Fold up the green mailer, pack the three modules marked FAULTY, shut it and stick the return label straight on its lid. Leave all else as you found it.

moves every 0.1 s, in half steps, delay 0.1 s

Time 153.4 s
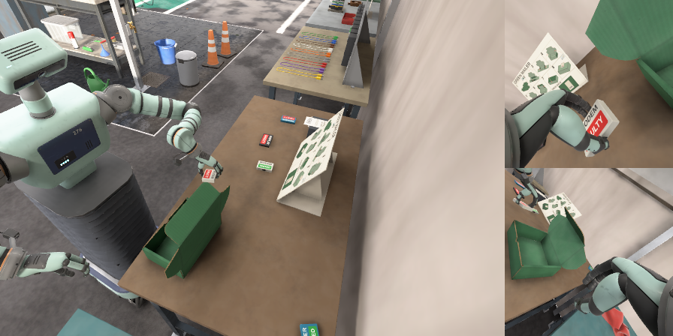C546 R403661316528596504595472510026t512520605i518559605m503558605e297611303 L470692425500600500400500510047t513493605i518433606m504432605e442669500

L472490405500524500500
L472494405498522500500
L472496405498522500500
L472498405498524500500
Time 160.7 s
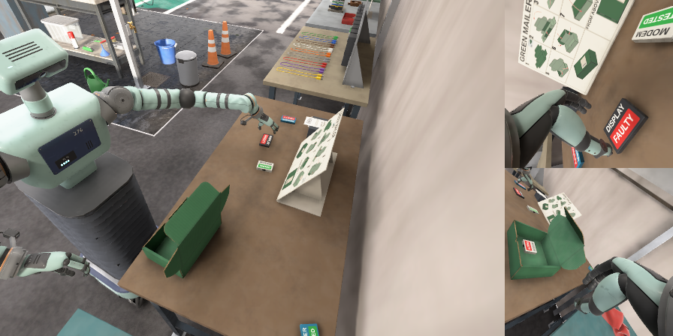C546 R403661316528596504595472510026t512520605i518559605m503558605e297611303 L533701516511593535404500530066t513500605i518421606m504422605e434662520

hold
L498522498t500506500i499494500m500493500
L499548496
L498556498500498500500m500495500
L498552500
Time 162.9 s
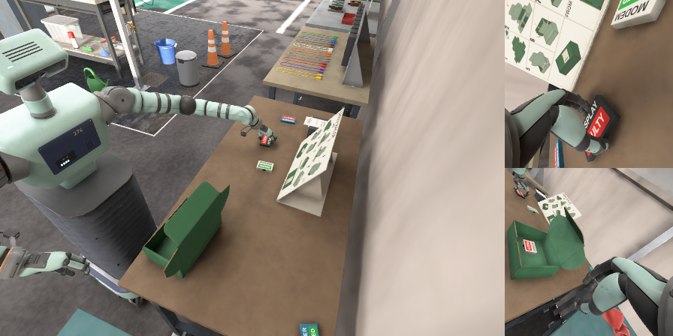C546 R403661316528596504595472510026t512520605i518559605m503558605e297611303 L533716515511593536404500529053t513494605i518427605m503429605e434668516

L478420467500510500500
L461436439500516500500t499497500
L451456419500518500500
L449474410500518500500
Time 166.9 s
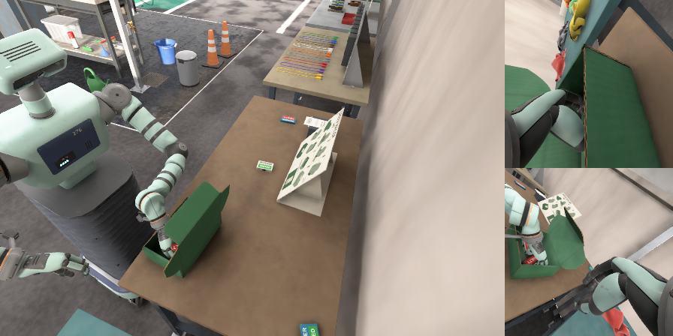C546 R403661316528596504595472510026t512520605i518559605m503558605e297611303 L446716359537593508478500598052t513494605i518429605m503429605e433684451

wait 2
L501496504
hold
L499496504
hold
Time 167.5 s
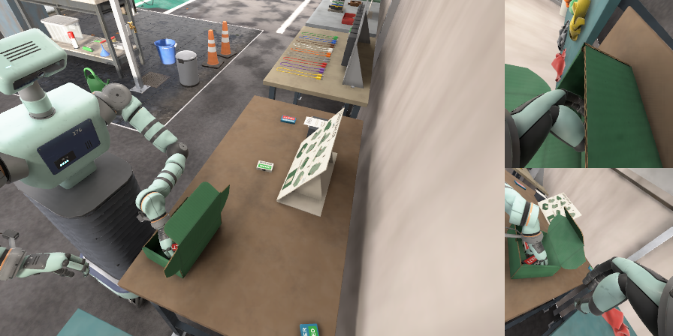C546 R403661316528596504595472510026t512520605i518559605m503558605e297611303 L447716359537593508478500598052t513494605i518429605m503429605e434684451

hold
Li500501500m500502500
Lt500499500i500501500m500501500
Lt500501500i500499500m500499500
Lt500502500i500498500m500499500
Lt500502500i500497500m500498500
Lt500503500i500497500m500497500
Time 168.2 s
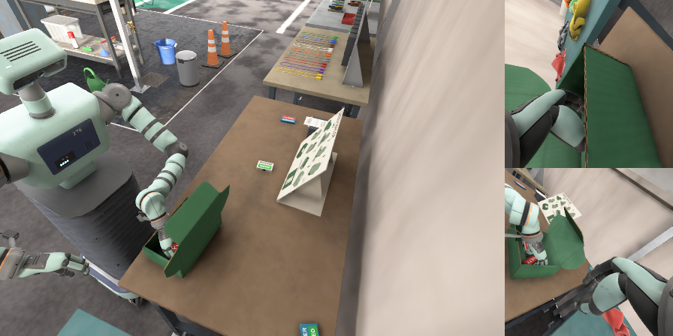C546 R403661316528596504595472510026t512520605i518559605m503558605e297611303 L447716359537593508478500598055t513495605i518427605m503428606e434684451

Lt500506500i500494500m500493500
Lt500507500i500493500m500491500
Li500494500
hold
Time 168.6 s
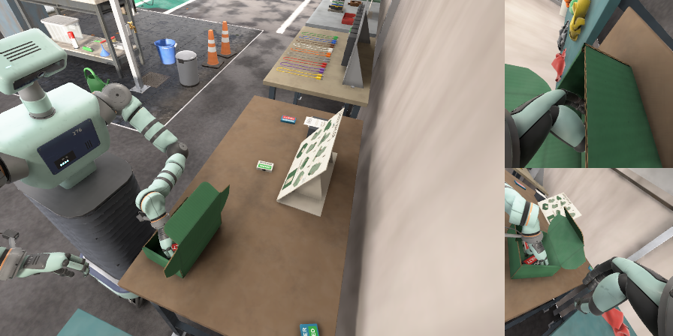C546 R403661316528596504595472510026t512520605i518559605m503558605e297611303 L447716359537593508478500598069t513502605i518420606m503420606e434684451

L499490504
L499456504
L499418504
L502400511
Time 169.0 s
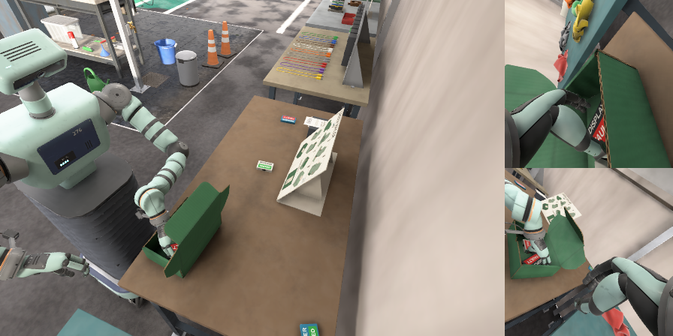C546 R403661316528596504595472510026t512520605i518559605m503558605e297611303 L447710359537593508478500598072t513503605i518418606m503418606e434682451

L506400522498496500500
L516424550494484501500
L527450581490472500500e518502553
L530468596486466499500
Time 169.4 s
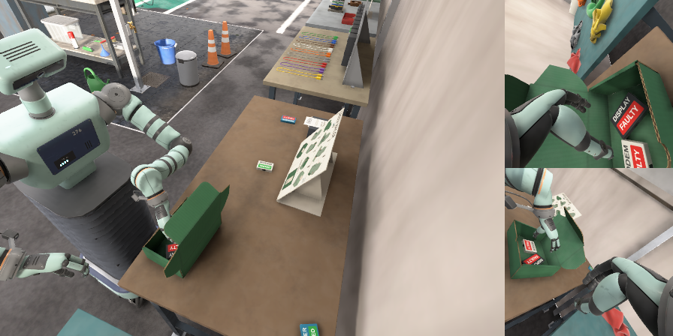C546 R403661316528596504595471510026t512520605i518559605m503558605e297611303 L449692367536593508470503595072t513503605i518418606m503418606e438678452

L531478598486464499500
L531482598485464501500
L531482598485464501500
L533482600488464500500
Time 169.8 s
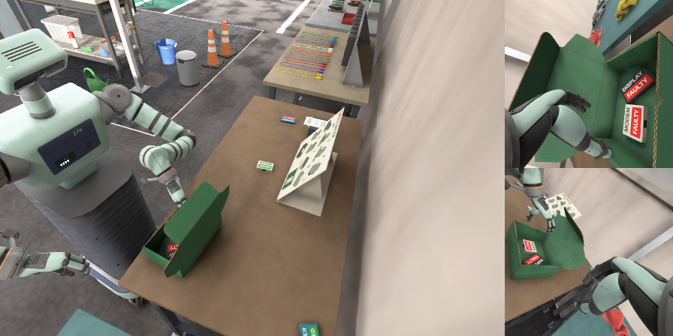C546 R403661316528596504595472510026t512520605i518559605m503558605e297611303 L456687388534594506447514584072t513503605i518418606m503418606e440682468

L533484600488464500500
L531484600486462499500
L533482600486462499500
L533482600488464500500
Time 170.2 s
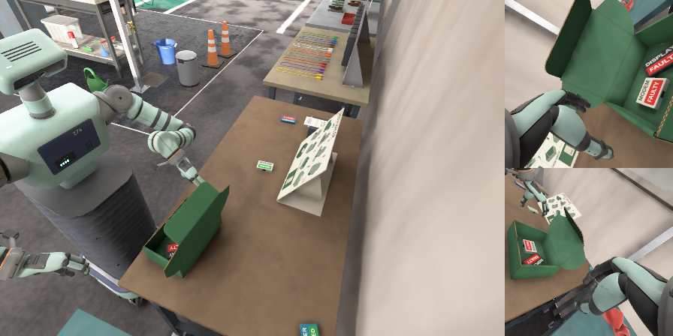C546 R403661316528596504595472510026t512520605i518559605m503558605e297611303 L463683409532594505427522564072t513503605i518418606m503418606e437685484

L531484598488464500500
L531484598486462499500e476496567
L531482600486462499500
L531482600486464499500
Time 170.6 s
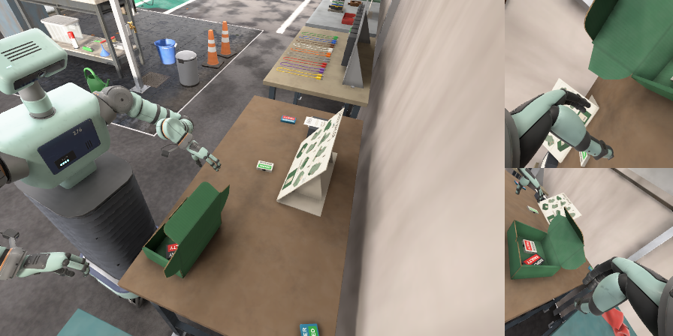C546 R403661316528596504595472510026t512520605i518559605m503558605e297611303 L470680431531595503412528540072t513503605i518418606m503418606e432685499

L531484600488464500500
L533486600488464500500
L533488600486464499500
L531494600486462499500
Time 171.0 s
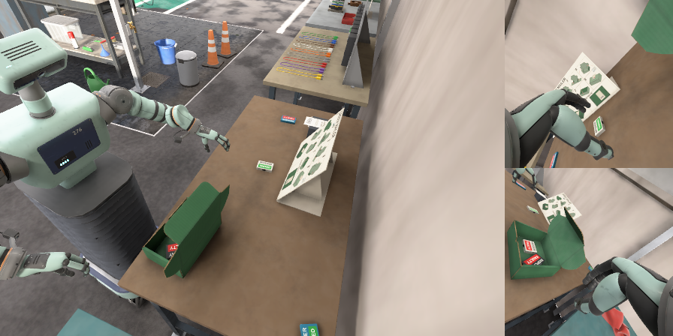C546 R403661316528596504595472510026t512520605i518559605m503558605e297611303 L477676452531595501406531512072t513503605i518418606m503418606e425684512

L531500600486462499500
L531508598486464499500
L531514598488464500500
L531516600488464500500
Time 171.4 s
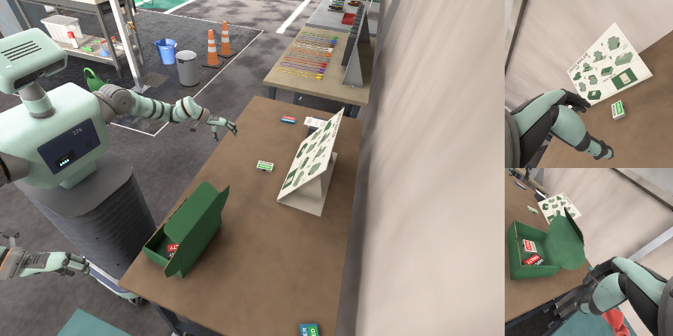C546 R403661316528596504595472510026t512520605i518559605m503558605e297611303 L484677473531595498406530483072t513503605i518418606m503418606e416685521

L531518600486462499500
L531518600486462499500
L531518600486464499500
L531518598486464499500e488500510
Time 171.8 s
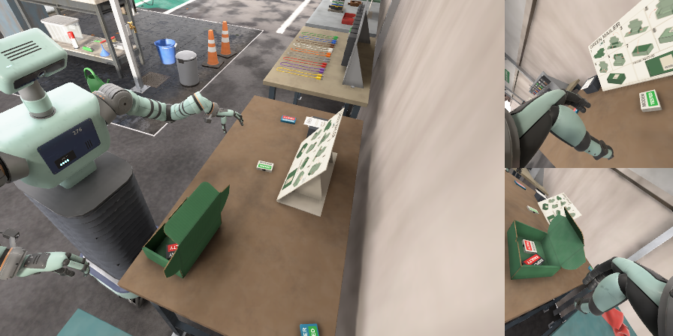C546 R403661316528596504595472510026t512520605i518559605m503558605e298611303 L492681494531595496414527456072t513503605i518418606m503418606e409686524

L531520598488462500500e494496509
L531518600488464500500
L529518600486464499500
L529518600486462499500
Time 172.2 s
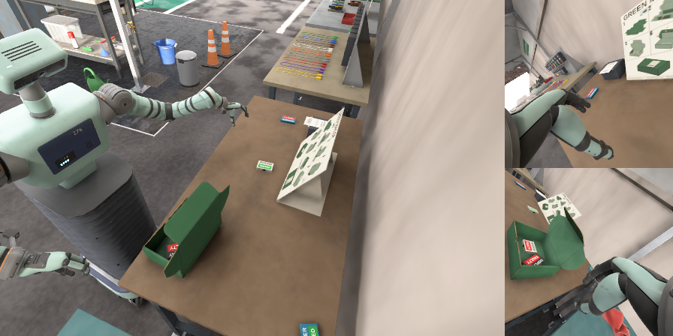C546 R403661316528596504595472510026t512520605i518559605m503558605e298611303 L499685516532594494429520432072t513503605i518418606m503418606e407686526

L529518598488462500500
L529518598488464500500
L529518598488464498500e526478503
L531518600488464498500e530470504
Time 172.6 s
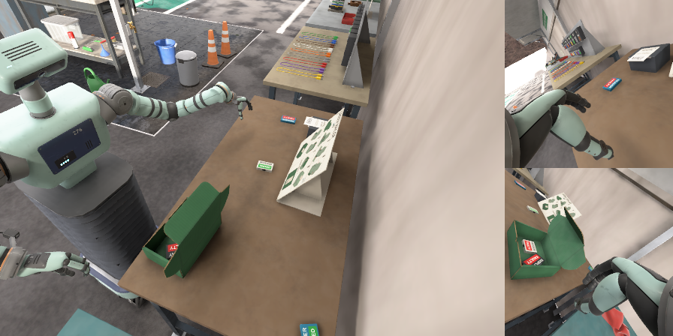C546 R403661316528596504595472510026t512520605i518559605m503558605e298611303 L506689537534594493451511414072t513503605i518418606m503418606e411684525

L529518598486464499500e539466498
L528516593486464499500e544460496
L524514584490468498500
L512506551496480499500
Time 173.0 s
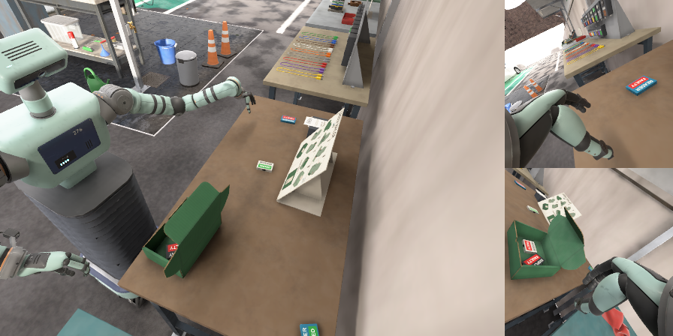C546 R403661317528596504595472510026t512520605i518559605m503558605e297611303 L513693557536593491475501403072t513503605i518418606m503418606e419676525

L500500518
hold
hold
hold
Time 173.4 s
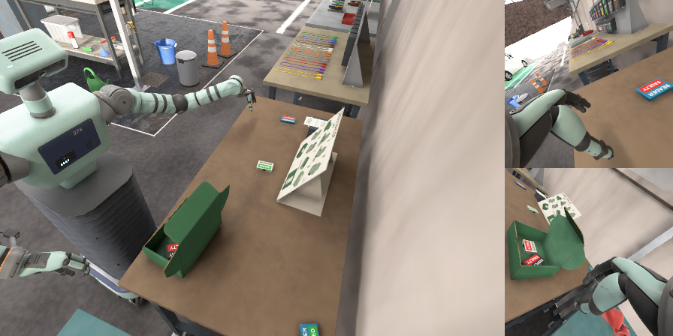C546 R403661316528596504595472510026t512520605i518559605m503558605e297611303 L514694562537593493480500402072t513503605i518418606m503418606e422673525

hold
hold
L498498498
hold
hold
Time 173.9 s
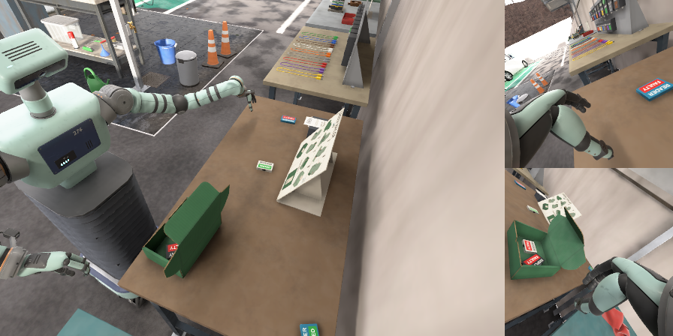C546 R403661317528596504595472510026t512520605i518559605m503558605e297611303 L514695562537593493480500402072t513503605i518418606m503418606e422673525

L498496500
hold
B502503499
B508511497
B517522493
B525532490
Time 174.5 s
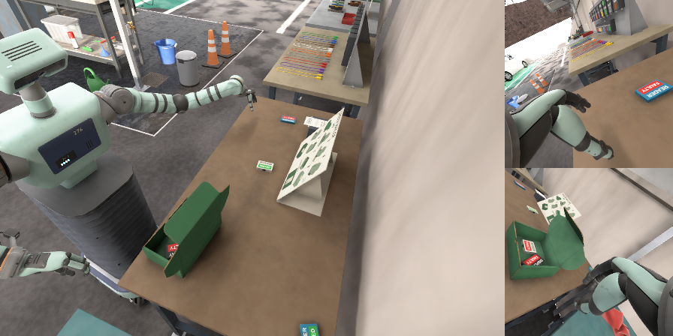C546 R404661317529596504595471510026t512520605i518559605m503558605e299611304 L515693561537593493480501402072t513503605i518418606m503418606e425673526

B531540487
B535545486
B535546486
B533543487
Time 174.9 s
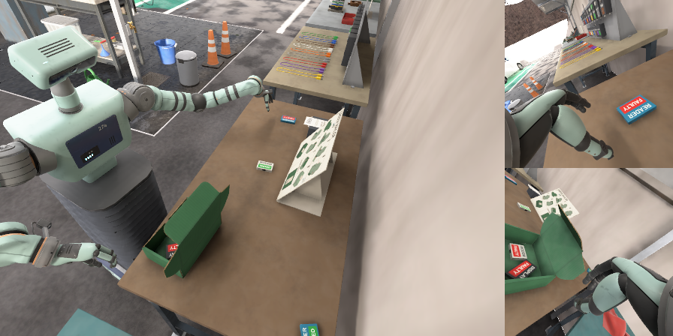C546 R421661323528596503596472507026t512520605i518559605m503558605e314611313 L541695563536593491476500403072t513503605i518418606m503418606e448673530

B529537488
B522528491
B514518494
hold
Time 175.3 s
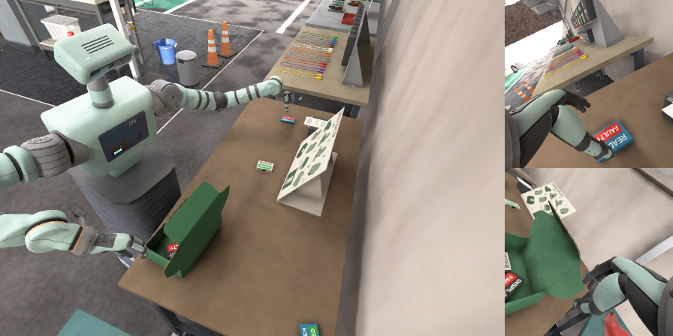C546 R437661329528596501596472503026t512520605i518559605m503558605e328611323 L565695564536593490473500404072t513503605i518418606m503418606e470673535

hold
L490494498t500501500 B500500500
L492530500
L497570504
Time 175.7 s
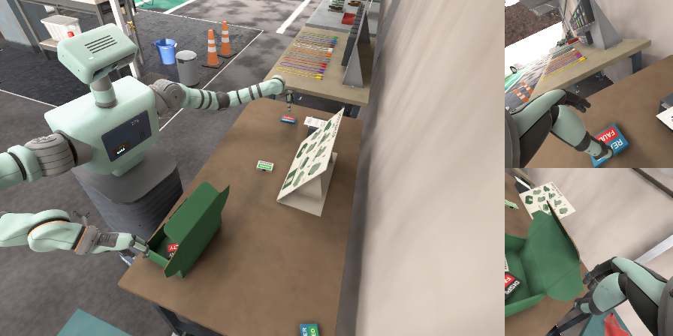C546 R436661328529596502596471502026t512520605i518559605m503558605e330611324 L566694564536593490473501404072t513503605i518418606m503418606e473674535

L497582504
L493572503
L492554500500500498500
L494538499
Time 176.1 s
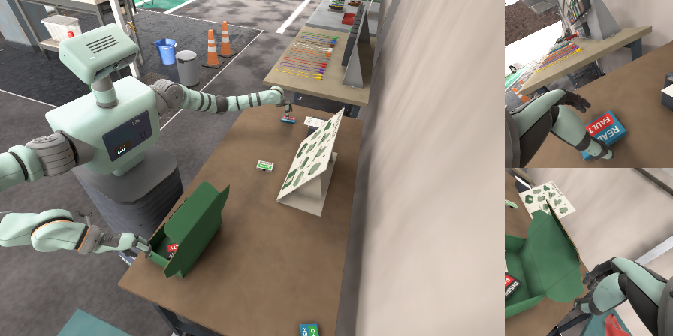C546 R438661329528596502596472503026t512520605i518559605m503558605e331611324 L566711564536593490473500404073t513504605i518418606m503418606e470679534

L496520499
hold
hold
hold
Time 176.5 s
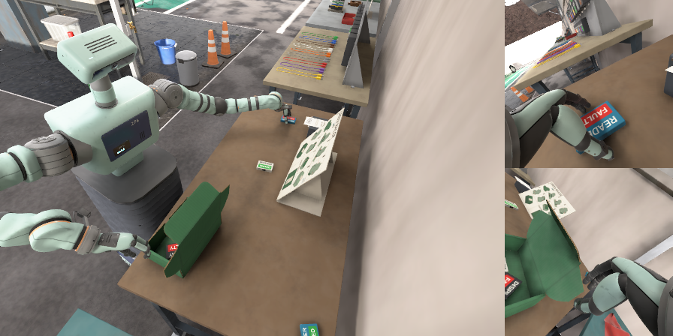C546 R437661329528596502596472503026t512520605i518559605m503558605e331611324 L566717564536593490473501404073t513504605i518418606m503418606e469680533

hold
hold
L496494499
hold
hold
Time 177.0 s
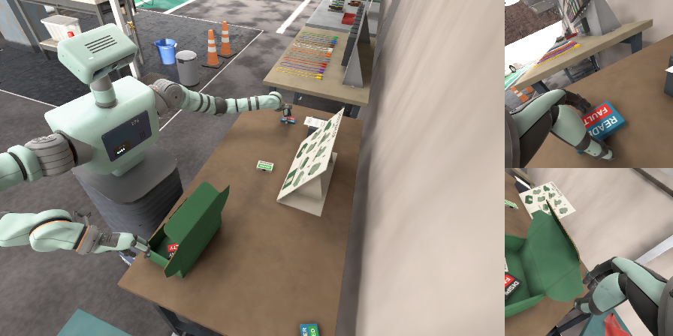C546 R437661329528596502596472503026t512520605i518559605m503558605e331611324 L566716564536593490473501404073t513504605i518418606m503418606e469680533

hold
L498498500t500495500i500505500m500505500
L498492500t500489500i500511500m500511500
L496458499500502500500t500489500i500511500m500511500
L493422493500508500500t500490500i500511500m500512500
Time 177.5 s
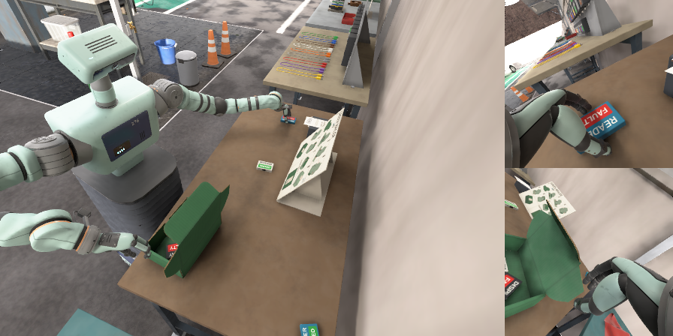C546 R437661329528596502596472503026t512520605i518559605m503558605e331611324 L566715564536593490472500404059t513497605i518426606m503425606e469680533

L482418466500518500500t500489500i500511500m500512500e484496519
L470434437500526500500t500490500i500504500m500506500e470512516
L461458419500528500500t500497500i500505500m500505500e466526507
L457474408500530500500t500497500e465530501
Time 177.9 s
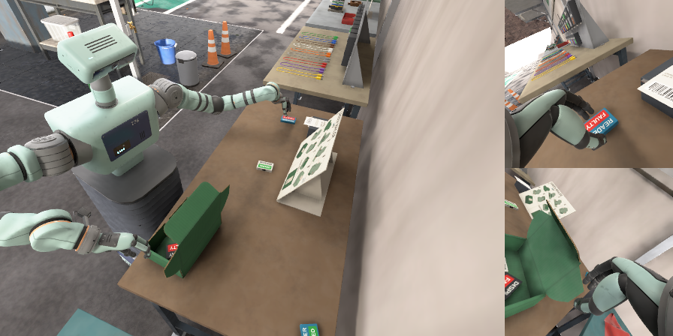C546 R437661329528596502596472503026t512520605i518559605m503558605e331611324 L561700554535593485459501409036t513485605i518436606m503437606e465680537

L458482404498530502500t500499499m500502499e470528498
L458484404498530502500t500495499i500503499m500502499
L456484403498532502500t500499500i500501500m500501500
L456482405500532502500t500499500
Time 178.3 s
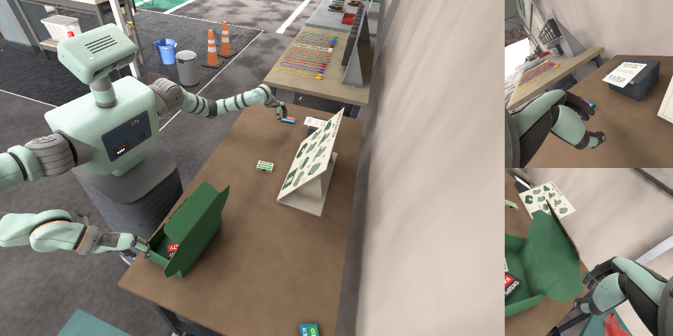C546 R437661329528596502596472503026t512520605i518559605m503558605e331611323 L552696533531593478439501420030t513483604i518440605m503439605e458687537

L458482406500530500500m500499500
L458484404498530502500
L458484404498532502500
L456484403498532502500
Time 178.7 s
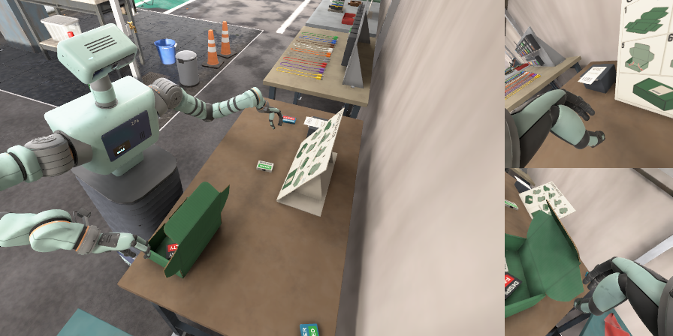C546 R437661329528596502596472503026t512520605i518559605m503558605e331611324 L543693512525593472423501436030t513482604i518439606m503439605e455691535

L456484403498530502500
L458482404498530502500
L458482404498532500500
L458482404500532500500
